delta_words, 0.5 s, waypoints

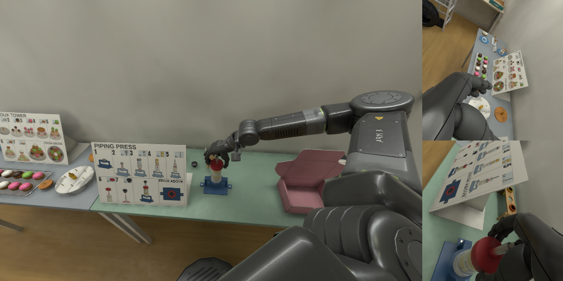R 27 495 397, 1 100 0, -94 1 35, 58, tips 16 11 125, 24 84 126, 6 84 125, -10 40 66, -22 39 59. L -502 142 219, -7 43 90, 96 -23 18, 96, tips 15 12 123, 21 -106 124, 4 -106 125, -13 -107 122, -28 -104 102. Base. Head -28 42. Camera 684, 0 67 74, 100 0 0

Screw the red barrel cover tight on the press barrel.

R away 1 ccw 8 close 19t501518498i499490499m499490498r500500497l501500497 L right 0 B500500500
